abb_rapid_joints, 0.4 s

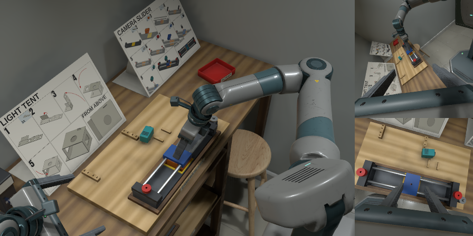R joints 83 82 -83 131 -106 80 50, 489 -439 911, 30 -3 -95, -2 -100 3, 72. L joints 71 29 -36 110 -74 88 -48, 528 17 1153, -8 -78 -62, -81 41 -41, 128. Torso joints 652. Base. Camera 92 439 1983, 31 -65 -70, -90 -43 0
T_ROB_R: MoveAbsJ [82.5,82.4,-83.4,130.8,-106.0,79.8,50.4], vmax, fine, tool0;
T_ROB_R: g_MoveTo 71.9;
T_ROB_L: MoveAbsJ [71.5,28.7,-36.0,110.0,-74.2,88.1,-47.8], vmax, fine, tool0;
T_ROB_L: g_MoveTo 128.0;
Set_torso [652.4];
Set_base [0.0,0.0,0.0];

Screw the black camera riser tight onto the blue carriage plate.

T_ROB_R: MoveAbsJ [84.2,87.5,-80.7,118.3,-94.7,85.2,-4.5], vmax, fine, tool0;
T_ROB_L: MoveAbsJ [71.5,28.7,-36.0,109.9,-74.2,88.1,-47.8], vmax, fine, tool0;
